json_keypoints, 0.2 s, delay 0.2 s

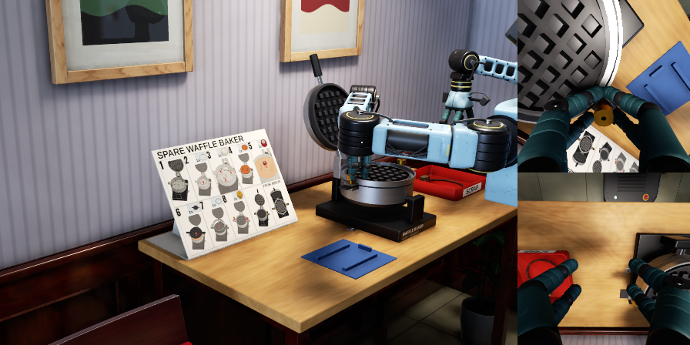R 369 -219 262, 0 0 -100, -1 100 0, 60, tips 18 -38 131, 19 38 131, -19 38 131, -19 -38 131. L 488 110 175, 0 0 -100, -69 72 0, 0, tips 19 6 130, 19 -7 130, -19 -20 131, -19 20 131. Base. Camera -490 1503 664, 68 -68 -28, -71 -71 1
{"right": {"points": [368.4, -219.7, 381.6, 368.9, -259.3, 261.5, 368.4, -179.4, 261.7], "thumb": [18.2, -38.3, 131.5], "index": [18.6, 37.7, 131.3], "middle": [-18.6, 37.9, 131.0], "ring": [-18.6, -37.8, 131.1]}, "left": {"points": [487.7, 110.2, 295.3, 480.7, 117.3, 175.3, 494.5, 102.9, 175.3], "thumb": [18.6, 6.2, 130.4], "index": [18.6, -7.0, 130.4], "middle": [-18.6, -19.6, 130.7], "ring": [-18.6, 19.5, 131.2]}, "base": [0.0, 0.0, 0.000]}

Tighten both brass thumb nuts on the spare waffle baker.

{"right": {"points": [368.6, -219.8, 381.5, 369.1, -259.5, 261.4, 368.6, -179.4, 261.7], "index": [18.6, 37.7, 131.4], "ring": [-18.6, -38.2, 131.1]}, "left": {"points": [488.0, 110.3, 295.7, 476.3, 122.5, 175.7, 499.4, 97.9, 175.7], "thumb": [18.6, 21.2, 132.4], "index": [18.6, -21.0, 132.4], "middle": [-18.6, -26.6, 131.7], "ring": [-18.6, 26.6, 131.2]}}
